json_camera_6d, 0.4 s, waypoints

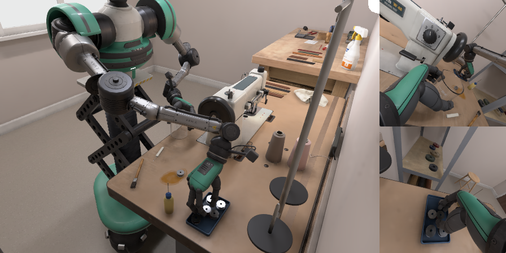R 49 226 687, 9 91 41, -81 30 -50, 26, tips 14 26 124, 24 66 126, 6 69 125, -10 41 58, -21 41 52. L -37 -15 940, -24 75 -62, -97 -14 20, 64, tips 16 -4 125, 21 -82 125, 4 -84 125, -12 -83 121, -28 -80 109. Camera 585, 2 -84 -54
{"right": {"position": [0.049, 0.226, 0.687], "rotation": [0.578, 0.287, -0.764, -0.811, 0.302, -0.500], "gripper": 0.026, "thumb": [0.014, 0.026, 0.124], "index": [0.024, 0.066, 0.126], "middle": [0.006, 0.069, 0.125], "ring": [-0.010, 0.041, 0.058], "little": [-0.021, 0.041, 0.052]}, "left": {"position": [-0.037, -0.015, 0.940], "rotation": [-0.060, -0.646, -0.761, -0.970, -0.143, 0.198], "gripper": 0.064, "thumb": [0.016, -0.004, 0.125], "index": [0.021, -0.082, 0.125], "middle": [0.004, -0.084, 0.125], "ring": [-0.012, -0.083, 0.121], "little": [-0.028, -0.080, 0.109]}}

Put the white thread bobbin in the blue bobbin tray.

{"right": {"position": [0.032, 0.184, 0.698], "rotation": [0.701, 0.228, -0.676, -0.703, 0.378, -0.602], "gripper": 0.027, "thumb": [0.014, 0.026, 0.124], "index": [0.024, 0.069, 0.126], "middle": [0.006, 0.067, 0.125], "ring": [-0.010, 0.039, 0.063], "little": [-0.021, 0.040, 0.056]}, "left": {"position": [-0.037, -0.015, 0.939], "rotation": [-0.060, -0.646, -0.761, -0.970, -0.143, 0.198], "gripper": 0.049, "thumb": [0.016, -0.022, 0.124], "index": [0.021, -0.073, 0.125], "middle": [0.004, -0.079, 0.124], "ring": [-0.012, -0.079, 0.122], "little": [-0.028, -0.080, 0.109]}}
